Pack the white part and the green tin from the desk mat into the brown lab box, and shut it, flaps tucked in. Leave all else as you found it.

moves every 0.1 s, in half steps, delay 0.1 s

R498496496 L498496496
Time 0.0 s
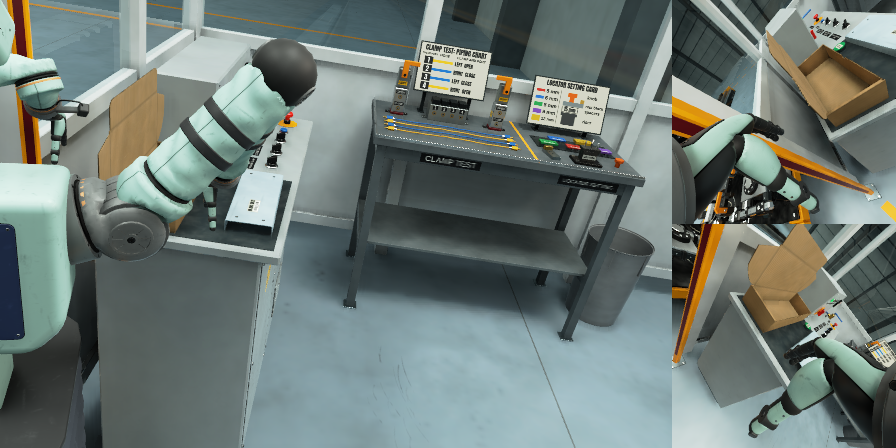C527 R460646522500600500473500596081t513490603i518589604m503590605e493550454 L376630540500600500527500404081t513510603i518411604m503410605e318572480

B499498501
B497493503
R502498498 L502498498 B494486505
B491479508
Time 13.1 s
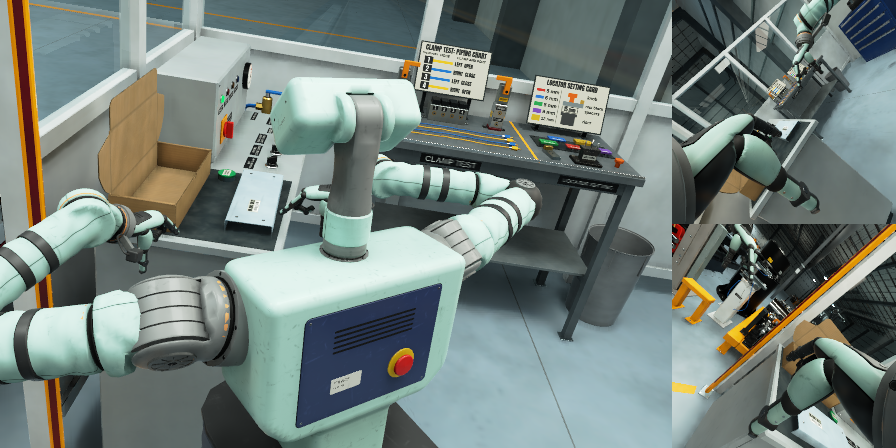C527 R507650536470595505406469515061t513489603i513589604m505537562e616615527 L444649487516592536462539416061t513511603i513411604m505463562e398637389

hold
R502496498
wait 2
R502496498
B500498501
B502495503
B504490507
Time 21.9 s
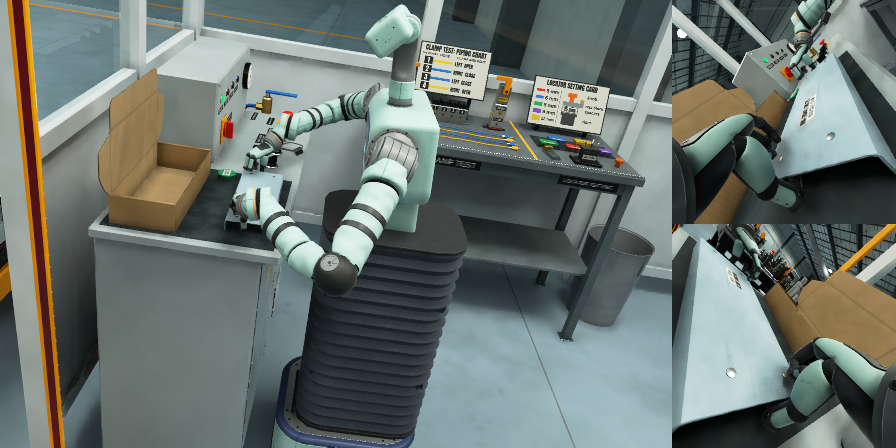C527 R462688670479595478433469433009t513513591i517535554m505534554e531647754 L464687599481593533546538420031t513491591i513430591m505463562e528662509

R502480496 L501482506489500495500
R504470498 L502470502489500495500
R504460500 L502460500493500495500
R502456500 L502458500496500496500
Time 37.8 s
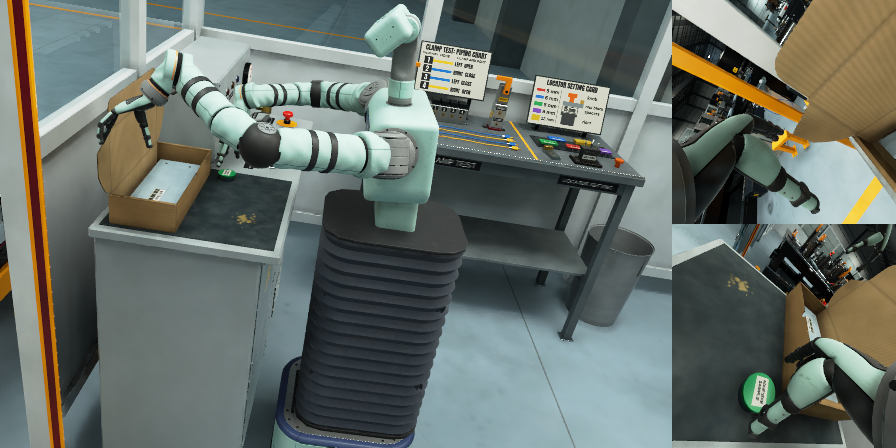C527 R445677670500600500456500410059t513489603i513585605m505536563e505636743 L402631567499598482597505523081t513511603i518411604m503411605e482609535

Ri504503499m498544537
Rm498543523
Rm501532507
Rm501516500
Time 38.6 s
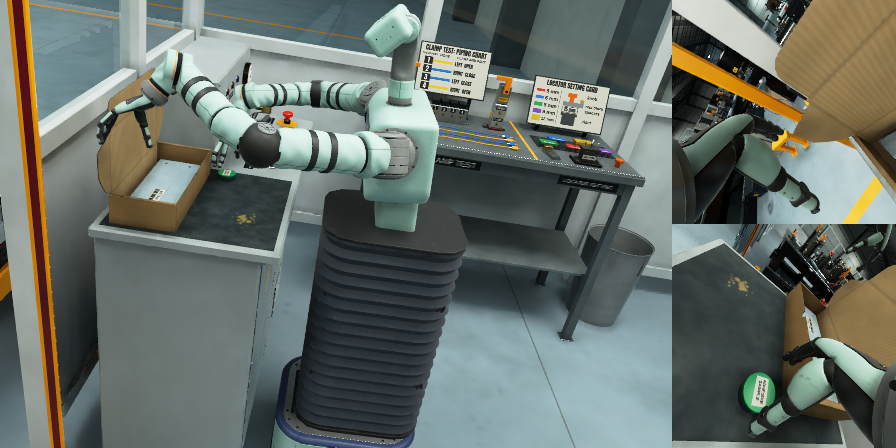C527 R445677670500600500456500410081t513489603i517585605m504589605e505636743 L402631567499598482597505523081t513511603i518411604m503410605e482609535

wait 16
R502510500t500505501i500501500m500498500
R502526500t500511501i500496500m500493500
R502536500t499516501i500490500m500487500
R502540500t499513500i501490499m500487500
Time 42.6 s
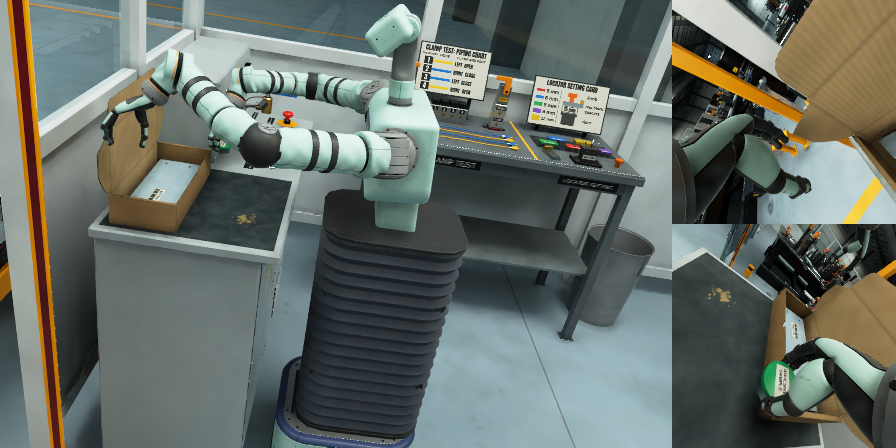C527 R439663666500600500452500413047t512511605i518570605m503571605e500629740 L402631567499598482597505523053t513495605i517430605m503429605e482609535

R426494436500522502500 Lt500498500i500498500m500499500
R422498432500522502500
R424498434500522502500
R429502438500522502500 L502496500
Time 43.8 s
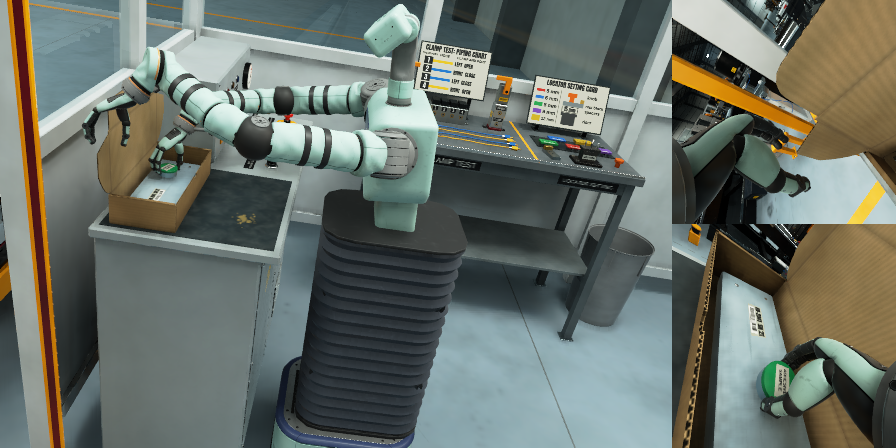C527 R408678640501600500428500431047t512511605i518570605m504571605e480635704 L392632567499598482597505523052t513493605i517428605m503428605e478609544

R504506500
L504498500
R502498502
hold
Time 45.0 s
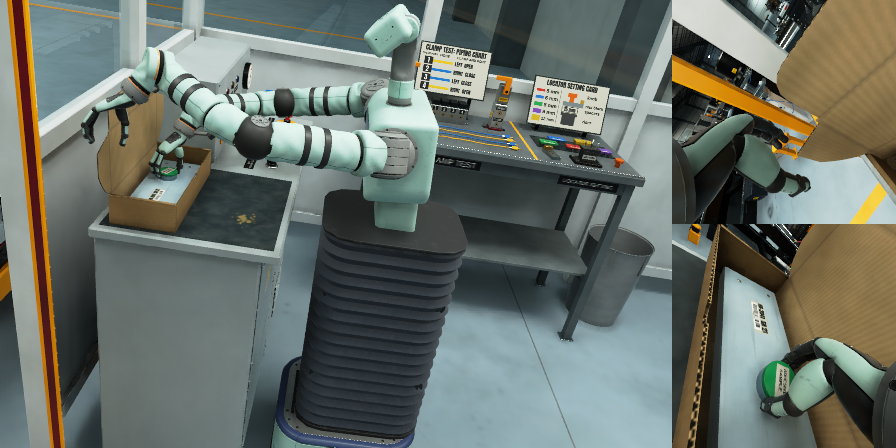C527 R408680640500600500428500431047t512511605i518570605m504571605e480636704 L392632567499598482597505523052t513493605i517428605m503428605e478609544

Rt500506500i500496500m500498500 L502510502
Rt501500500i500499500m500499500 L500524502
R502498502t500499500i500501500m500501500 L500532502
R504500502t500499500i500502500m500502500 L500538500
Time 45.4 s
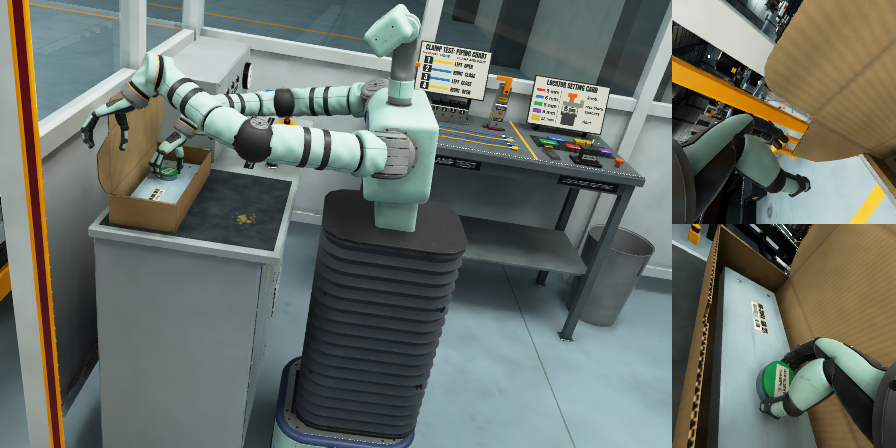C527 R408680640500600500428500431049t513510605i518571605m503571605e480636704 L391636568499598482597505523052t513493605i517428605m503428605e478610544

R504504502t500499500i500503500m500503500 L504540500
R502508500t500498500i500503500m500503500 L506538501
R502508500t500491500i500508500m500508500 L512534501
R504510502t500490500m500509500 L522530500
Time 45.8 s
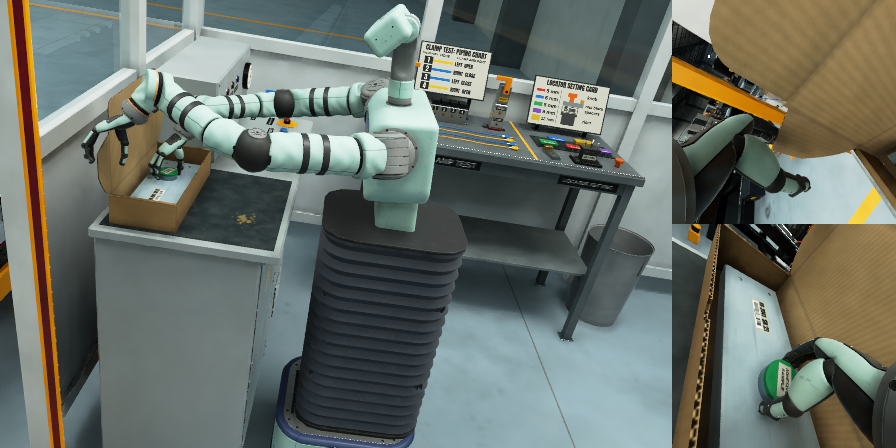C527 R408681640500600500428500431053t512508605i518574605m503573605e480637704 L391645568499598482597505523052t513493605i517428605m503428605e478615543

Rt500489499i500504500m500509500 L540518499500500502500
Rt501490499 L557508504504500504500
Rt501492499i500499500m500506501 L562504515513500509500e530506442
L557502528520500514500
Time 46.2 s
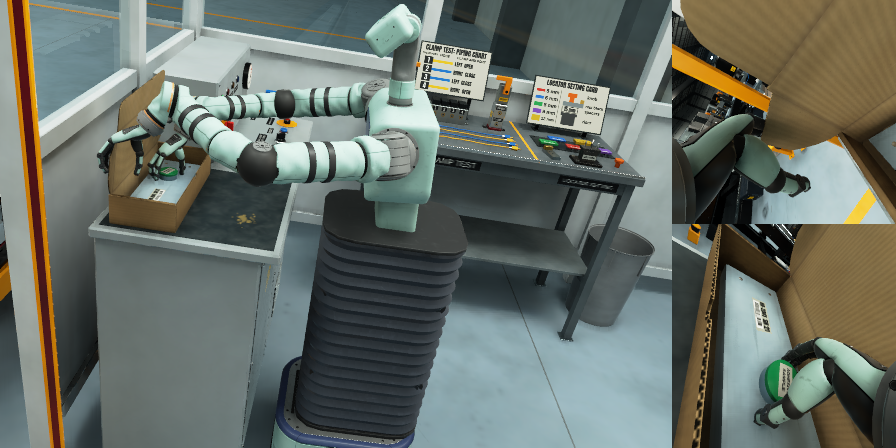C527 R408682640500600500428499431070t513498604i518580605m503579604e480637704 L401649568495599485597508523053t513493605i517427605m503427605e482619534

L543502545518502516500i501501500
Rt501500500m500506501 L531502557510504519500i501502500
Rt500503501m500501501 L519500558504512520500i501502500
Rt500508502i500496501m500498501 L506500554498520518500i501502500
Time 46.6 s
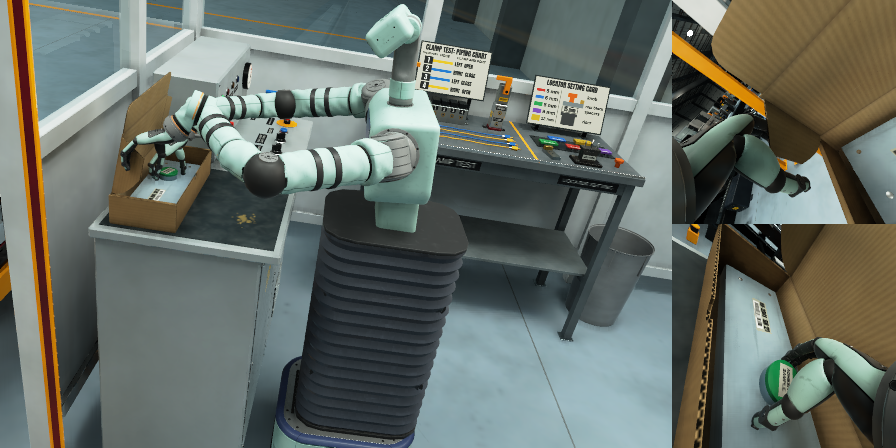C527 R408682640499600499428499431071t513495604i518579605m503579604e481638704 L409650579479598496596521521053t513493605i517427605m503428605e486622527

Rt500513502i500494501m500496501 L495502545496526517500i501502500
Rt500516501i500492500m500495500 L486502540498528518500
Rt500520500i500489500m500493500 L476502537498524518500
L466504536498518518500
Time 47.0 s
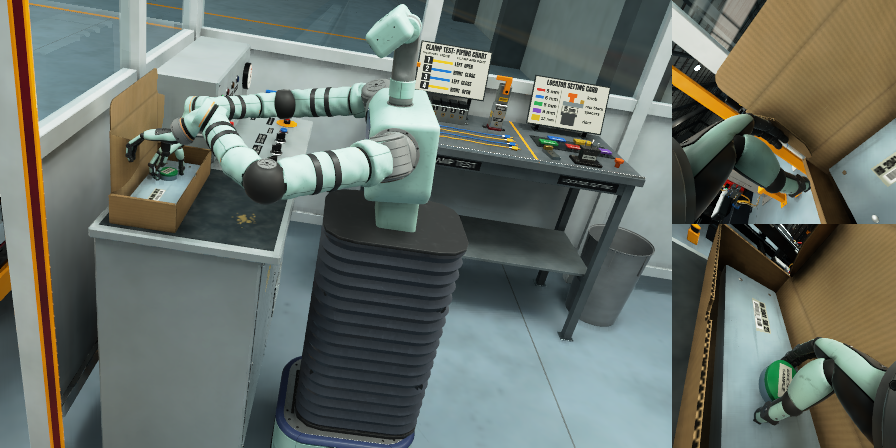C527 R408682640500600500428500431062t513501605i518575606m503577605e480637704 L407651587467594499594533504052t513493605i517429605m503428605e486625527

Rt501513499i500495500m500499500 L455504531500510514500
Rt501505500i499500500m500502500 L450502524501504510500i501499500
Rt501500500i500502500m500503500 L461500514501500506500i501498500
Rt500497500i500503500m500503500 L475498507
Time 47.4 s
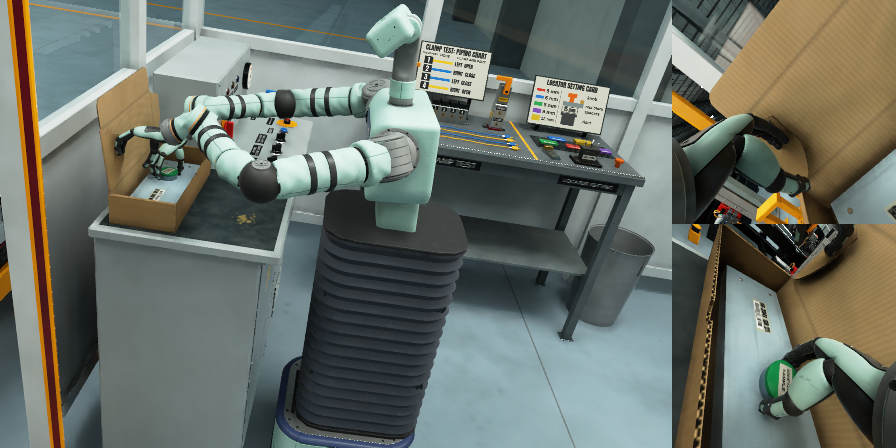C527 R408681640500600500428500431051t513509605i518572606m503575605e480637704 L397652593459591501591541498051t513493605i518429605m503429605e483628535

Rt500495500i500504500m500503500
Rt500494500i500505500 L496498500i499499500m501498500
Rt500494500
Rt500494500i500505500
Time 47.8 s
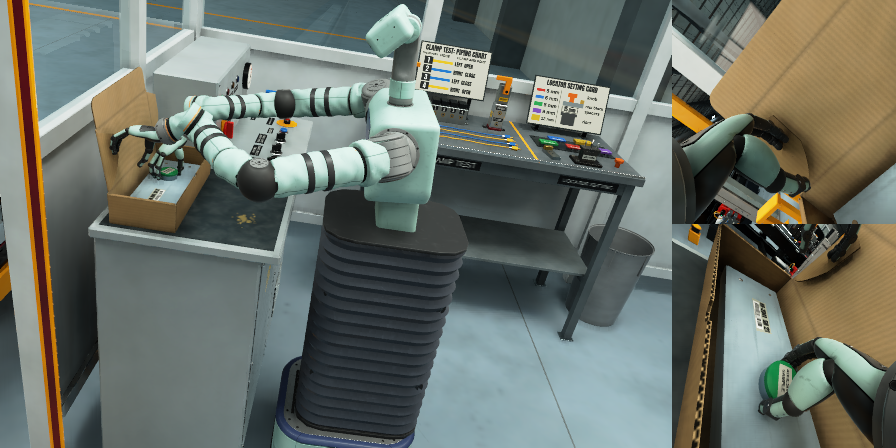C527 R408681640500600500428500431055t513508605i518574606m503577605e480637704 L395652593458591501591542499051t513493605i518429605m503430605e482628536

Rt500493500m500501501 Lm500497500
L505496506
L518496516500502498500m500496500
R502508504m500501500 L535498528499504494500
R502496504500502500500 L552500536499506492500e500494498
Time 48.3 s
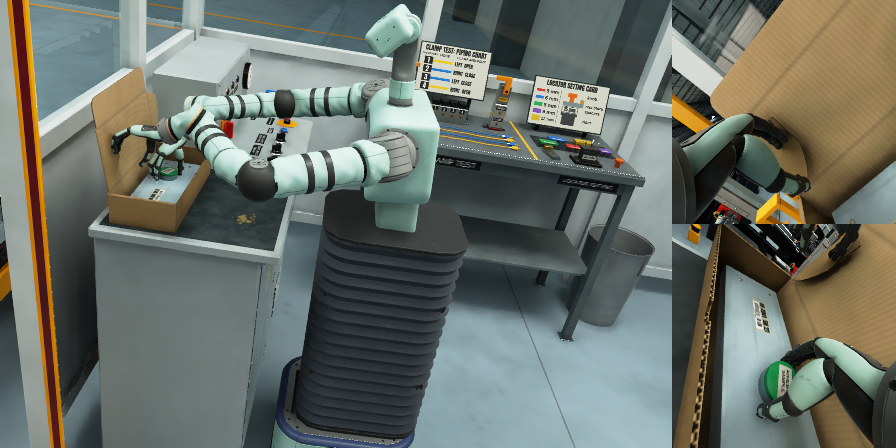C527 R408681640500600500428500431060t513505605i518578606m503577605e480637704 L396652595458591501591542498052t513493605i517428605m503428605e482628535

R502474504500504500500 L564502535499508490500
R502436502500508500500 L567508521499508490500
R504408504500512500500t500498499i500501499m500501500 L567514504499506490500m500501500
R505406511500516502500 L558516497499506490500m500502500
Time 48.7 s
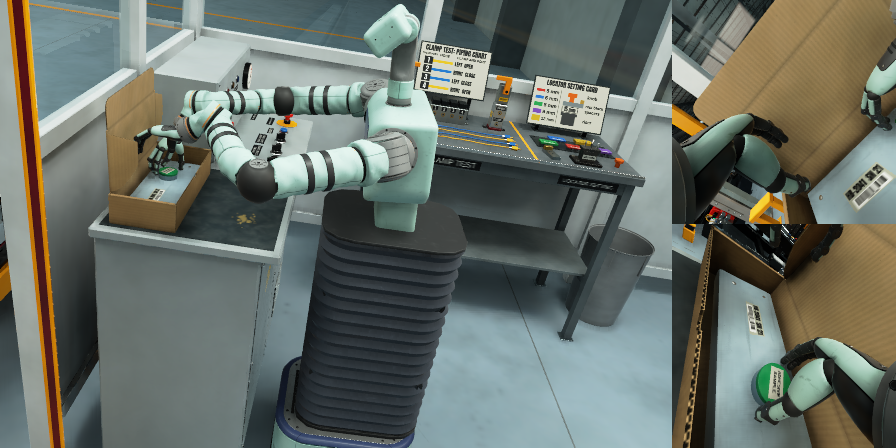C527 R408673641500600500425500434064t513501605i518578606m503578605e479631706 L411654601465594503593535492053t513493605i518428605m504426605e484629532

R503418524502522502500i500501500 L546516497499506492500
R497436541504528502500t500499500 L532518498499504494500
R494450553506532503500 L520516500500502496500
R495458559506536503500 L516514502500502496500
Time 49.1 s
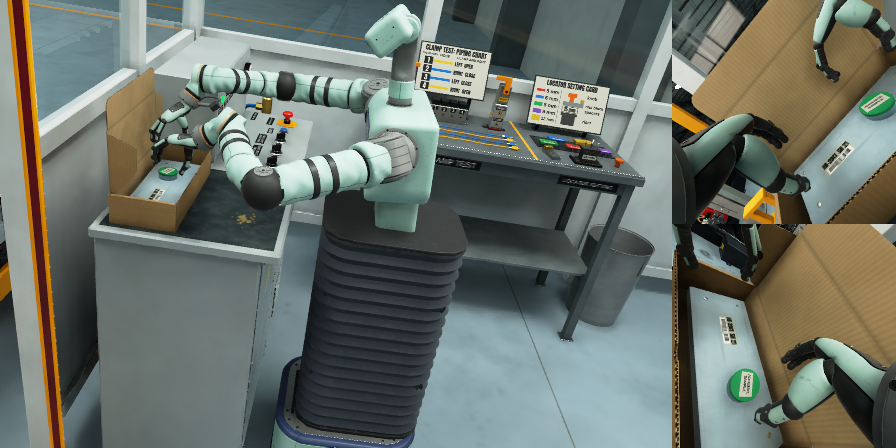C527 R408658646499600502415500447067t513500604i518579605m503579605e479623710 L419657601469595504594531489053t513493605i518428605m504427605e486630529

R497458561506536503500 L516514502
R497458559506536503500 L516516502500502498500
R496456557506536503500 L516514500500502498500
R497458559508534503500 L516514500500502498500
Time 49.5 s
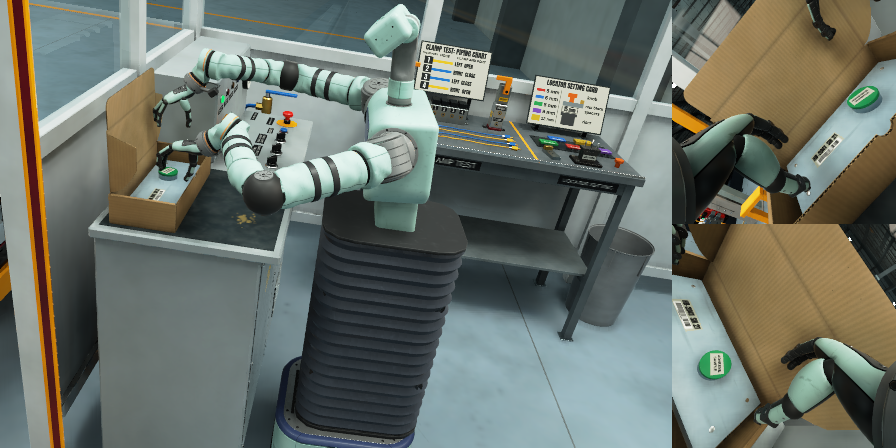C527 R406649659497600507404499472067t513499604i518579606m503579605e481616715 L422661601471596504595529488053t513493605i518428605m504428605e487632528

R497458559508534503500 L516516500500502498500
R495458559506536503500 L516516500500502498500
R495458559506536503500 L516514500500502498500
R496458557506536503500 L516514500500502498500e502502498
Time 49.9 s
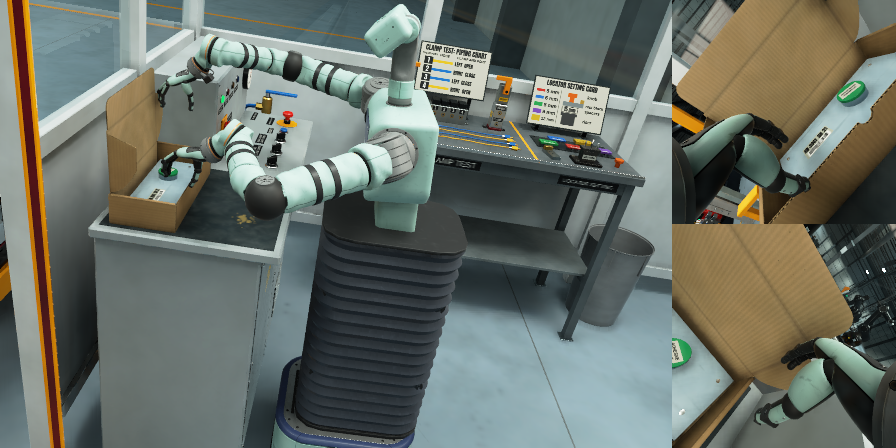C527 R404640673498599512400498499067t513499604i518579606m503579605e483610718 L425665601473596504595528486053t513493605i518428605m504428605e488634527

R496460555506534503500 L514514500500502498500
R497470543506526501500 L512510501500502498500
R499480526504516502500 L508506501
R501488512502508502500
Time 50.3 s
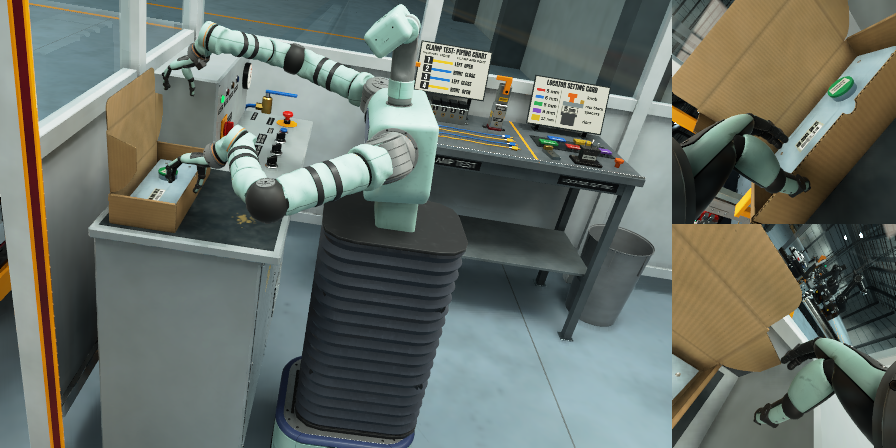C527 R403632685500599517403495525067t513499604i518579606m503579605e484604718 L428669601474597504595526485053t513493605i518428605m504428605e489635526

L504498500
hold
R504498500
hold
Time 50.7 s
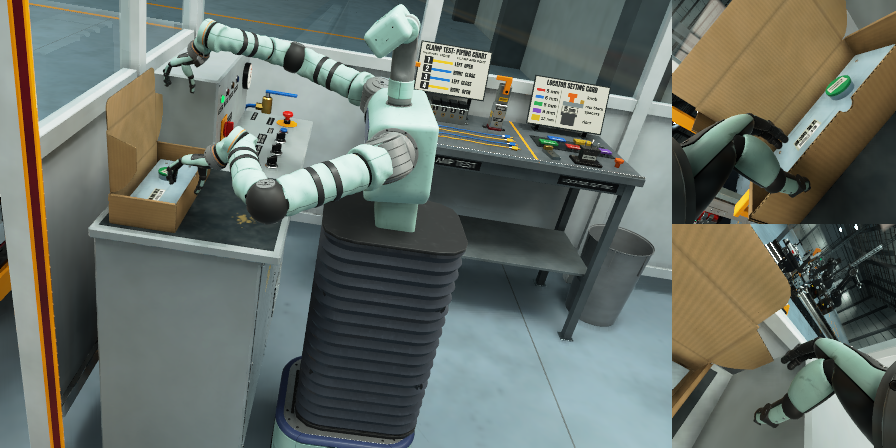C527 R403631686499598518404495527067t513499604i518579606m503579605e484603718 L429669601474597504595526485053t513493605i518428605m504428605e489635526

hold
hold
L500498500
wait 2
L502496500
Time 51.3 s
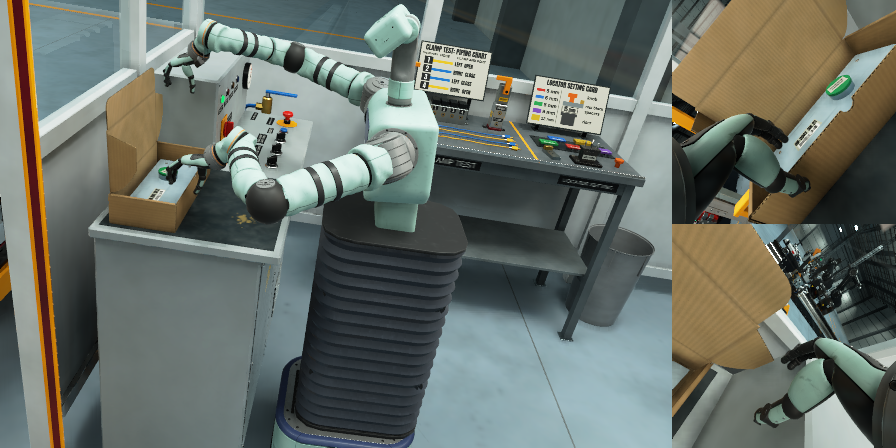C527 R403631686499598518404495527067t513499604i518579606m503579605e484603718 L428670601474597504595526485053t513493605i518428605m504428605e489635526

hold
R498496500t500505500i500496500m500495500 L502500500
R492498501 L502508500
R480500500t500505500i500496500m500495500 L504520500
R468502500t500504500i500496500m500496500 L504530500
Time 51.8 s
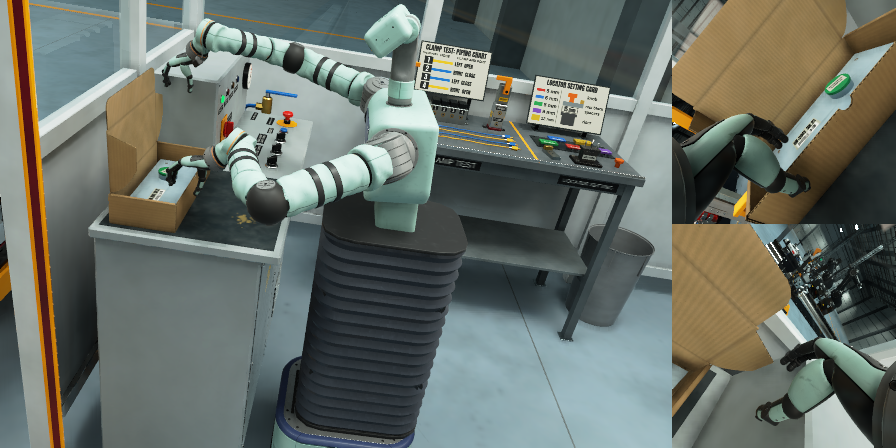C527 R401631686500598518404495527059t513503604i518575606m503575605e483604717 L428671601474597504595526485053t513493605i518428605m504428605e489636526

R464506498t500508500i500496500 L502536500
R468514500t500502500i500499500 L502536500
R480528500t500506500i500497500m500497500 L504532500
R494546501t500498500i500500499m500500501 L504524500
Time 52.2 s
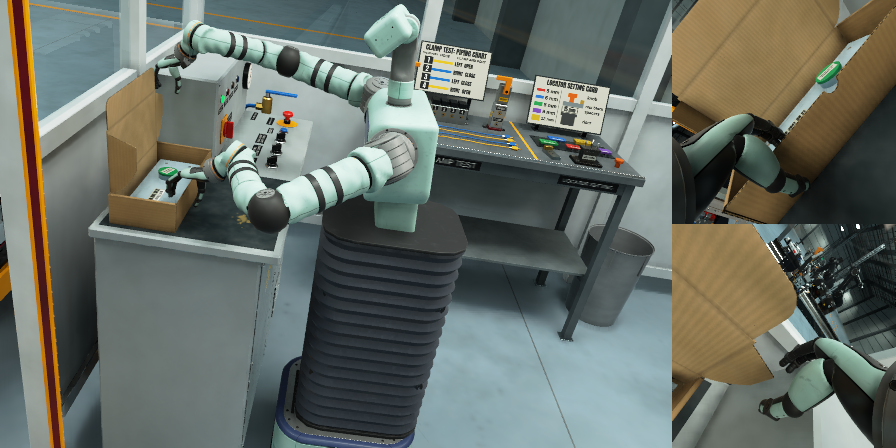C527 R393634686500598518404495527051t513509604i518572606m503572605e480605710 L428680601474597504595526485053t513493605i518428605m504428605e491640526

R506558501i500500499m500501500e499524508 L504518500
R512560503i500501500 L502516502
R528544501 L502512502
R550522498500500502500
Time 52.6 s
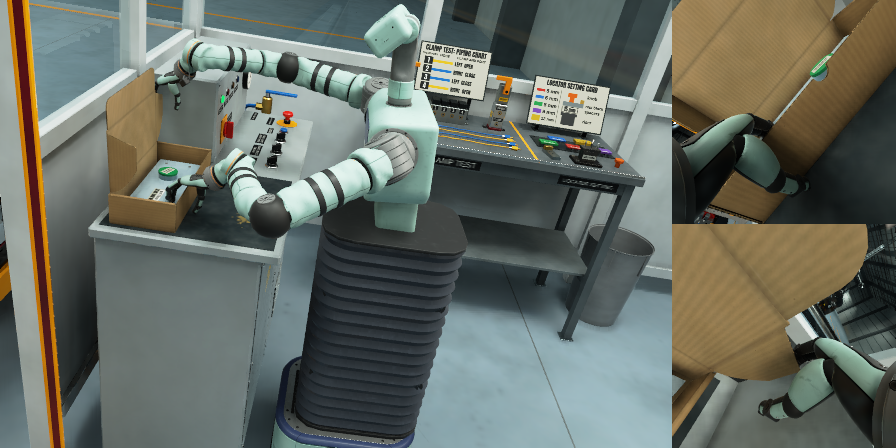C527 R395648686499598518404494527052t513507604i518572605m503572605e481611714 L428684601474596504595527485053t513493605i518428605m503427604e492644527

R562508493494500505500 L502506500
R562504483485498510500m500499500
R555502468481498514500 Lm500502501
R541500449484500520500
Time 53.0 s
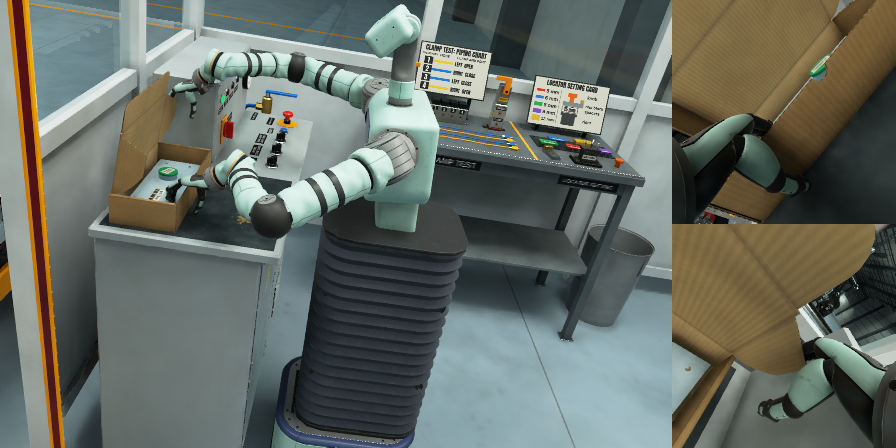C527 R407650683492599511404489527054t513507604i518574605m503573605e486612724 L429684601473596504595527485053t513493605i517428605m503427604e492644527

R525500441490494521500 Lm500502502
R516502442498486518500i500497500
R504502447504478518500 Lm501502502
R493502455504472518500i501498500
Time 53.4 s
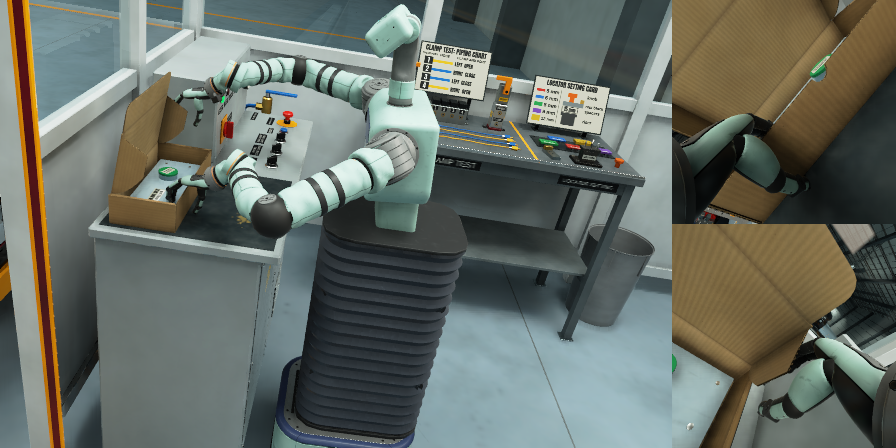C527 R411650671475597504405474519053t513507604i517572605m503572605e487616726 L429684601473596504595527485053t513493605i517428605m503427605e492644527

R481502460504472518500
R470504463502476520500
R458504469500486518500
R451502475501494512500e482510468
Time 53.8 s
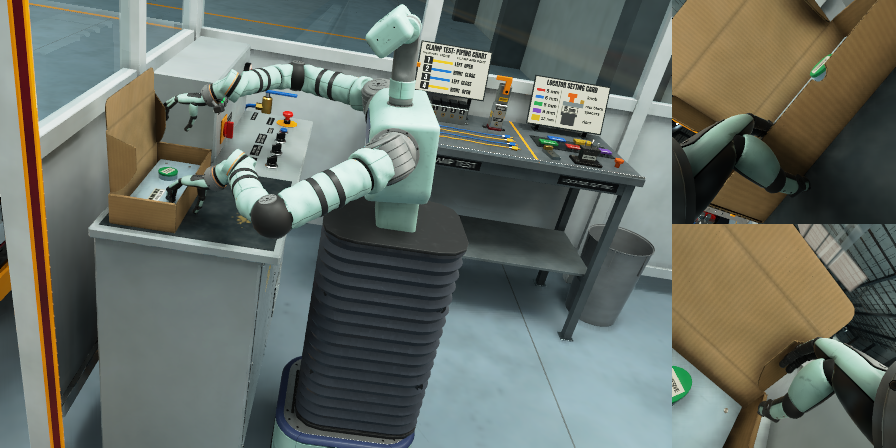C527 R405651663463593501407463503052t513507604i517570605m503572605e486619725 L429684601473596504595528485053t513493605i517428605m503427605e492644527

R454500483501498508500i501502500e484502470
R467498490
R481498496500500504500
R494498499m500502500 Lm501503500
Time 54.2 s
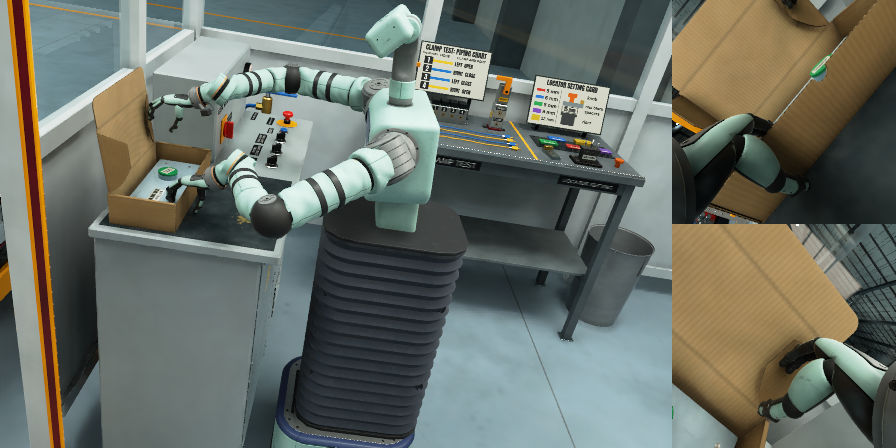C527 R397652660458591501409458502051t513507604i518571605m503570605e483621718 L429684601473596504595528485053t513493605i517428605m504427605e492644527

hold
Rm501503500
Lm500503501
Ri499501500m501504500
R507494495m500504501
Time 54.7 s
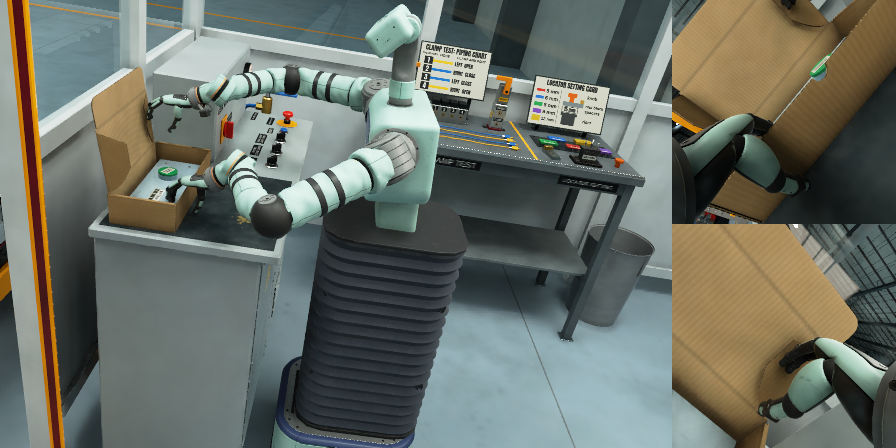C527 R396652660457590501410457502052t513507604i518572605m504571605e483621718 L428684601473596504595528485053t513493605i517428605m504427605e492644527

R522488485 Lm500504501
R535480474500500502500
R547470467
R544452465500500502500
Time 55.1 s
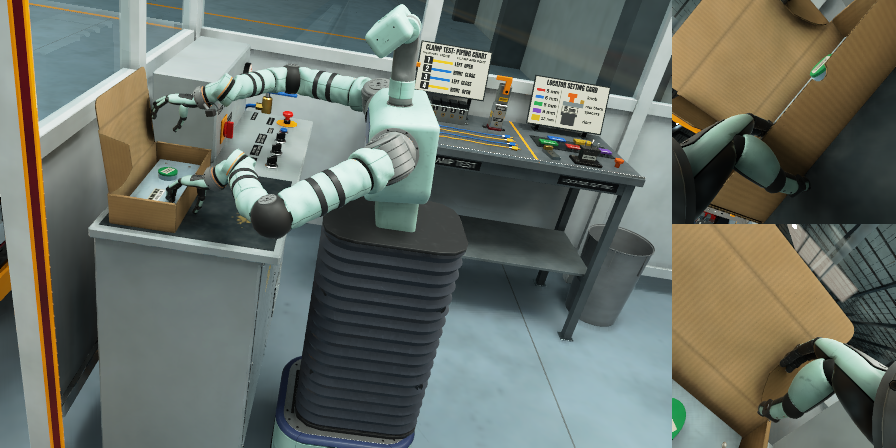C527 R403648655456590501410456502054t513507604i517572605m503574606e483620718 L428684601473596504595528485053t513493605i517428605m503427605e492644527

R531432468500500504500
R521420471501500506500m500499499e495458489
R517412474499500506500m500498499
R514414478500500504500
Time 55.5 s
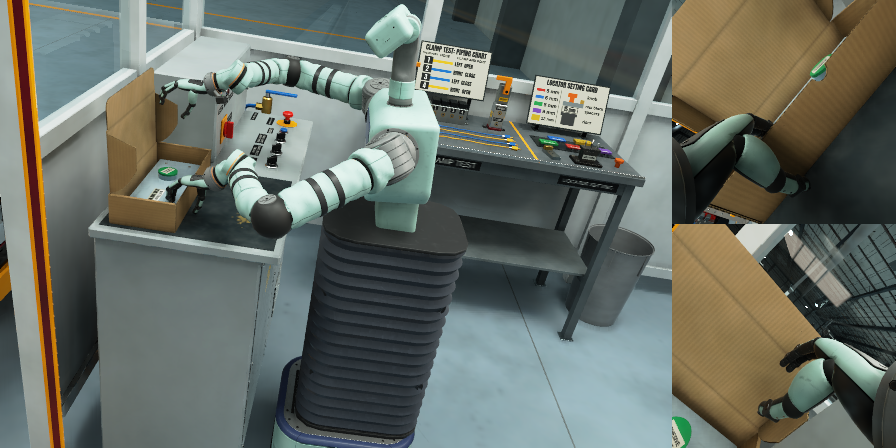C527 R408634649453588501412453502053t513507604i517572605m503573605e482614717 L428684601473596504595528485053t513493605i517428605m503427605e492644527

R512418479500500504500m500499500
R510434483 Lm500505500
R507456489500500502500
R504474496
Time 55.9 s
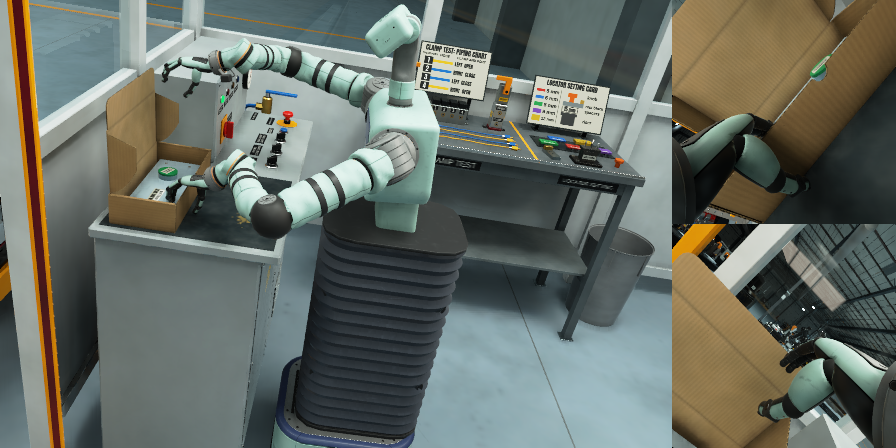C527 R410618645451587501413451502053t513507604i517572605m503572605e481606713 L428684601473596504595528485053t513493605i517428605m504427605e492644527

Lm500505501
R502496500
hold
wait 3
R498500500
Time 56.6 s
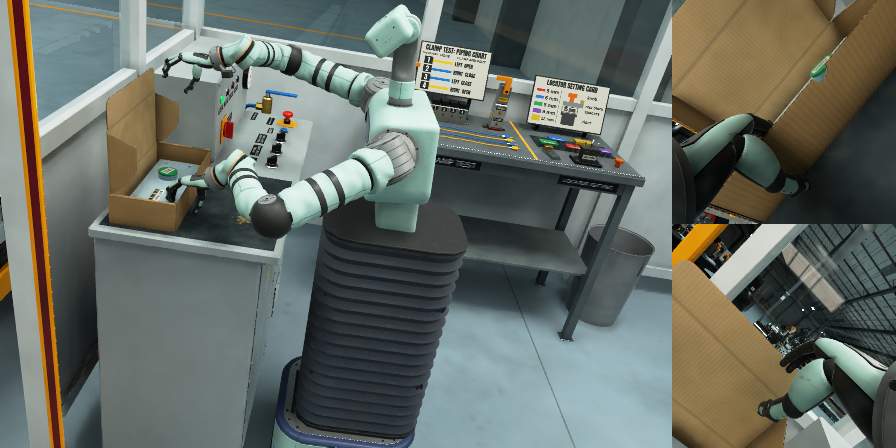C527 R410616645450587501413450502053t513507604i517572605m503572605e481605712 L428684601473596504595528485053t513493605i517428605m503428605e492644527

hold
hold
hold
R485492494t500494500i500505500m500505500
R464488488t500489500i500511500m500511500 Lm500505500
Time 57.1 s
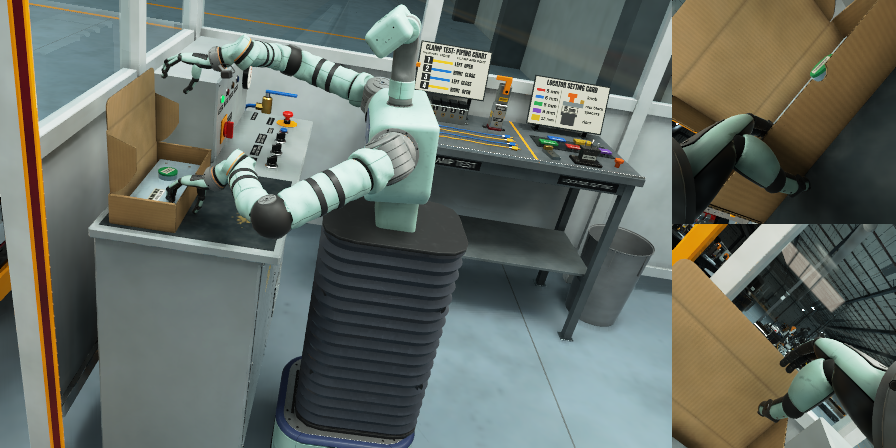C527 R410616645450587501413450502053t513507604i517572605m503572605e481605712 L428684601473596504595528485053t513493605i517428605m503428605e492644527

R438488483t500485499i500515499m500516500
R423492481t500488499i500512499m500513500e486494445
R440510483t500493499
R471530489
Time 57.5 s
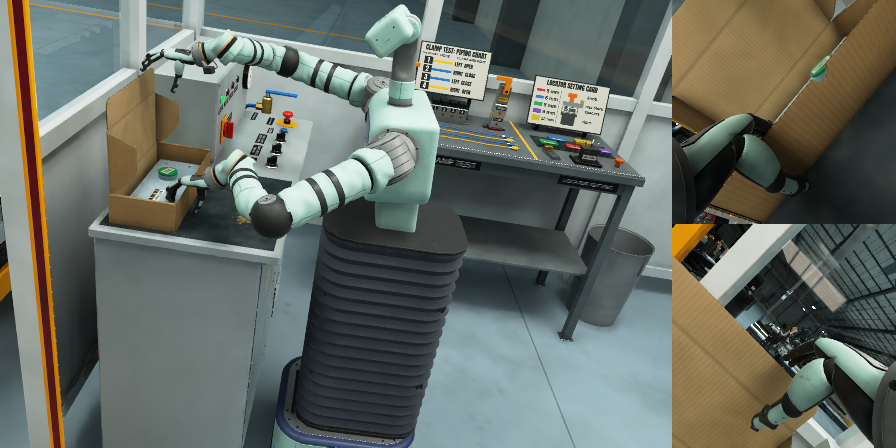C527 R397615641451587501413451502081t513492604i517587605m503587605e478604703 L428684601473596504595528485053t513493605i517428605m503428605e492644527

R499548494498500504500
R520556496499500506500
R526554497501498506500
R522550500501498508500 L502508500
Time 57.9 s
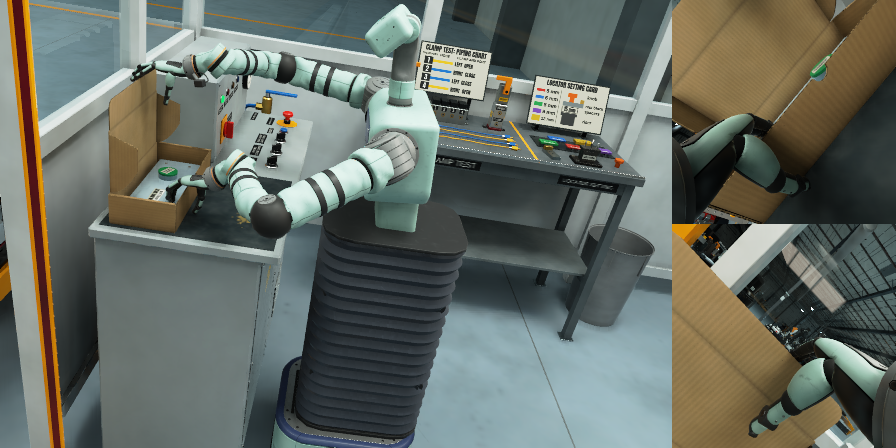C527 R395624639449586501414449502081t513490603i517590604m503590605e477610702 L428684601473596504595528485053t513493605i517428605m503428605e492644527

R512542501500500514500i501499501 L502510500
R502534500500502520500 L502512500
R496530500501500524500 L502514500
R490538501501500526500e503532506
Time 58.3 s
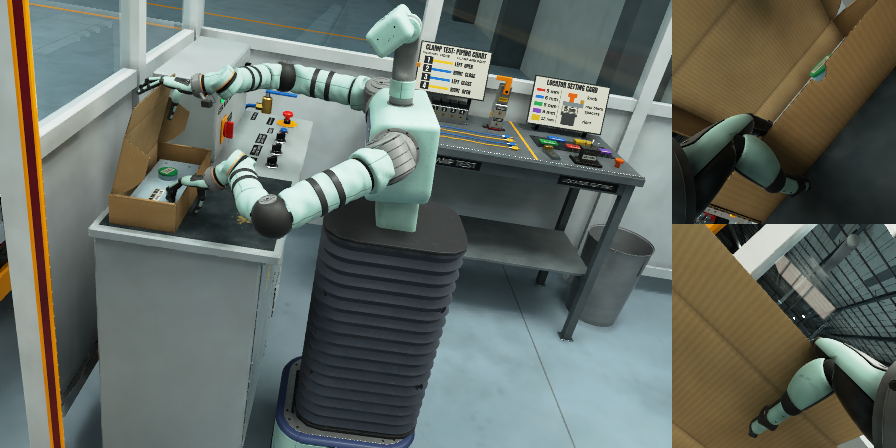C527 R398632639439580501420439502081t513490603i518589604m503590605e478617705 L429684601472596504595528485053t513493605i517428605m503427605e492644527

R486546502503500528500 L498510500
R484552502504500532500i500499500 L494508501m501510500
R482550502502500534500
R486538502502502536500 L494506501m501510500
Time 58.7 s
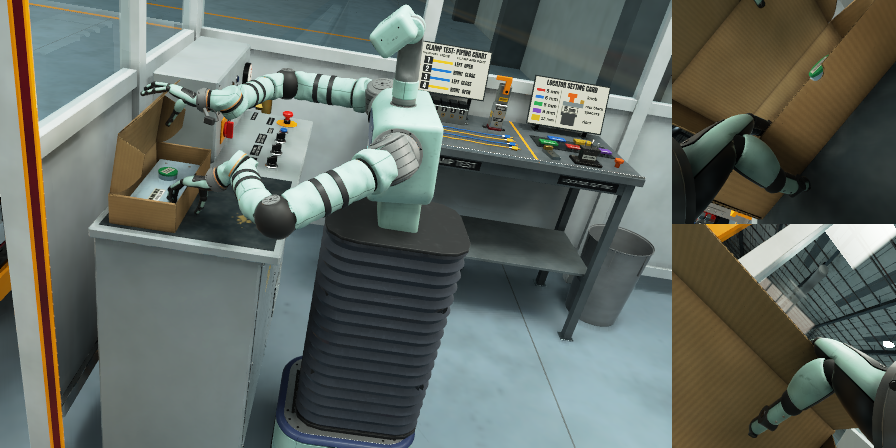C527 R399636639423564501436423501081t513490603i518589604m503590605e479624706 L429684601472596504595528485054t513493605i517428605m503425605e492644527

R496526500502502538500i499500500
R500520502503500540500e505536487 L504506500
R500518500503500540500e504532483 Lm500505501
R496520500500500538500e503536477
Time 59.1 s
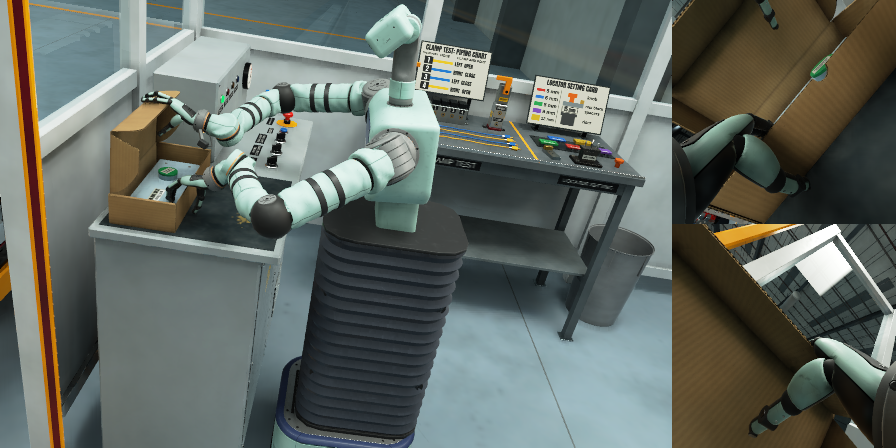C527 R397641639407537502463407501081t513490603i517589604m503590605e480635704 L428684601473596504595528485052t513493605i517428605m504429605e492644527

R494518501500500536500e503536473
R494516501502500534500i500499500e505532471
R496512500503500528500i500498500e503524473 Lm500505501
R498508500502500518500i500497501
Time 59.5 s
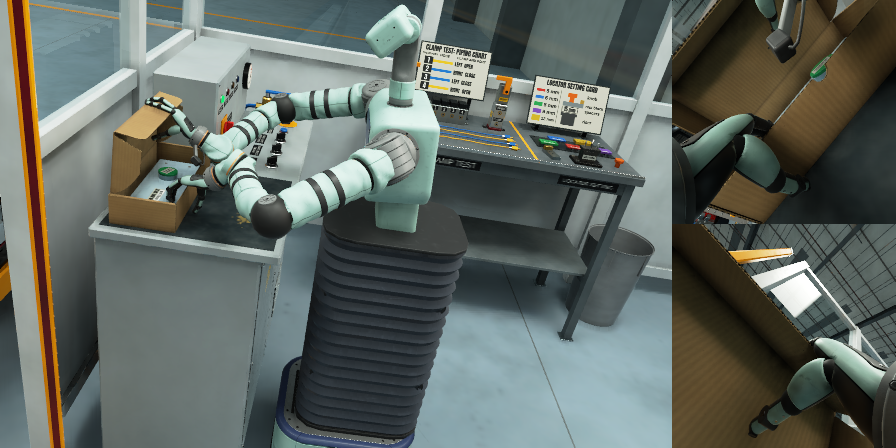C527 R396643639401515501485401501081t513490603i517589604m503590605e480640700 L428684601473596504595528485052t513493605i517428605m504429605e492644527

Ri500495502
R498504502i500494502
R498504502500502502500i500493502 Lm500504500
Ri500492502
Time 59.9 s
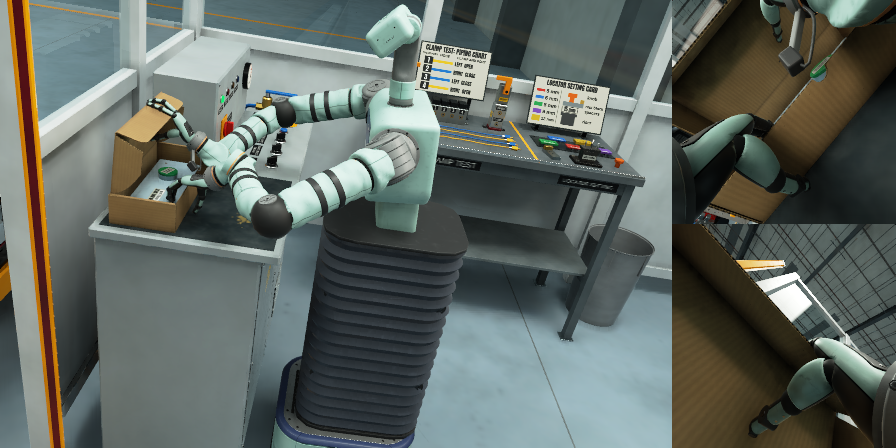C527 R396644639400507501493400500081t513490603i517588604m503590605e481642698 L429683601473596504595528485052t513493605i517428605m503429606e492644527

Ri500491502
R498502500t500502501i500491503m500497500
R500498500501500494500t500508501i500495502m500491500
R502494502501500488500t500512501i500497501m500488500
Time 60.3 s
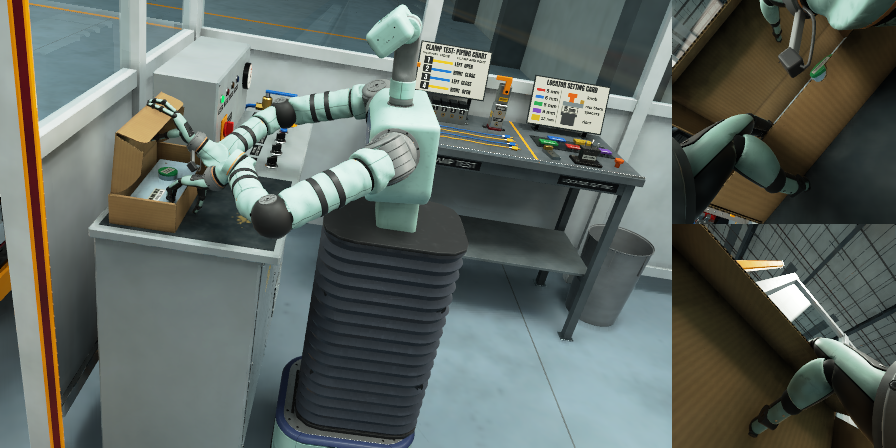C527 R396644639400507501493400501081t513490604i517588605m503589605e481643697 L429684601473596504595528485052t513493605i517428605m503429605e492644527

R506486501500502478500t500503501i500495501m500500501
R510480503501502470500t500510503i500489503m500498501 Lm501503500
R512478503500500468500t500519503i500483503m500495501
R514476500500500466500t501528500i500480501m500491500e497466523
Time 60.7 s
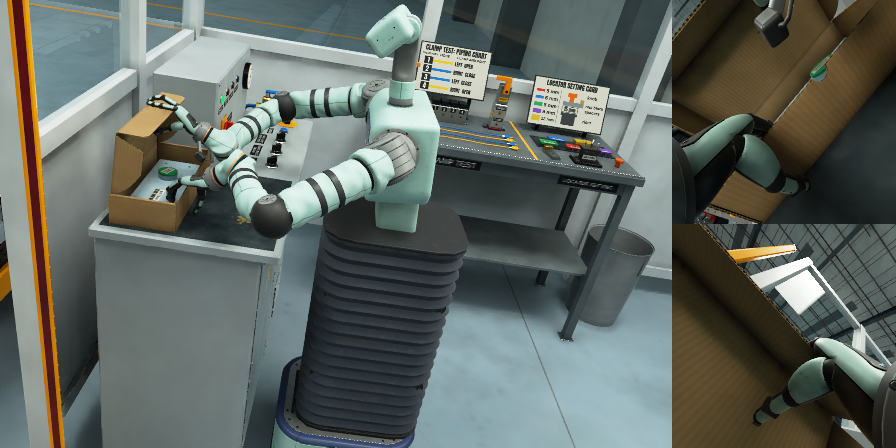C527 R398641639403525501475403501069t513501606i518581607m503585606e480639703 L428684601473596504595528485052t513493605i517428605m504429605e492644527

R514474500500500466500t501523499i499483501e496462519 Lm500503501
R514476502500500466500t501517497i499485498m500493499e498468514
R516476500500502466500t499486498i500497498m500489499e497470510
R518474500500500464500t499480499i501506497m500496500 Lm500502501
